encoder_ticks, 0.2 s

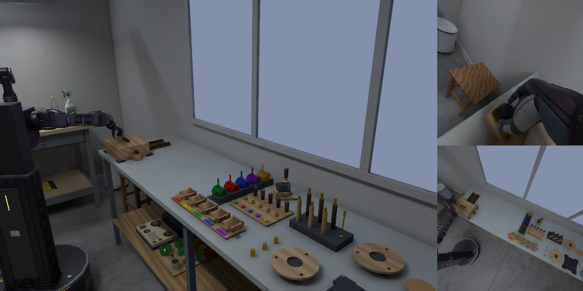R joints 77 44 -88 60 51 -59 64, 648 -354 67, 0 0 -100, 82 -57 0, 22, tips 12 15 104, 12 63 105, 6 37 62, -8 34 55, -18 33 50. Torso joints 643. Base. Camera -1639 -1030 732, 95 -3 -31, -4 -100 -2
2919,2544,1050,2733,2633,1378,2777,22,12,15,104,12,63,105,6,37,62,-8,34,55,-18,33,50,643,0,0,2048

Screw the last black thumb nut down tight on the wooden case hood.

2921,2546,1051,2736,2633,1375,2777,22,13,16,104,12,63,105,6,36,62,-8,34,55,-18,33,49,643,0,0,2048
